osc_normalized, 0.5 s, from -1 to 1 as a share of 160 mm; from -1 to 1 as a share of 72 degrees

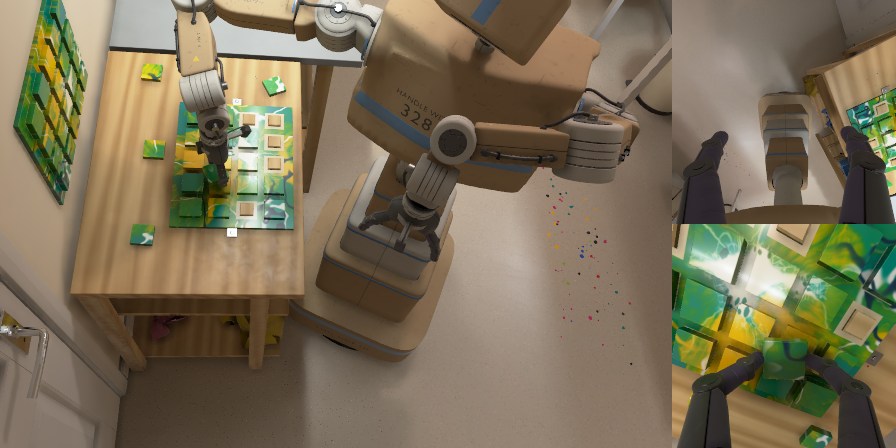R 243 -457 56, 0 0 -100, 67 74 0, 45, tips 0 -30 146, 0 31 146. L 346 -3 295, 0 0 -100, 0 -100 0, 126, tips 0 75 146, 0 -74 147. Base. Camera 892 -63 1328, -45 -6 -89, -38 92 14

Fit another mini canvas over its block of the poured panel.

[0.225, 0.564, -0.025, -0.002, 0.000, -0.277, 0.53, 0.000, 0.000, 0.000, 0.000, 0.000, 0.000, 0.002, 0.001, -0.001, 0.000, 0.000, 0.000, -1.00, 0.000, 0.000, 0.000, 0.000, 0.000, 0.000, 0.000, 0.000, 0.000]
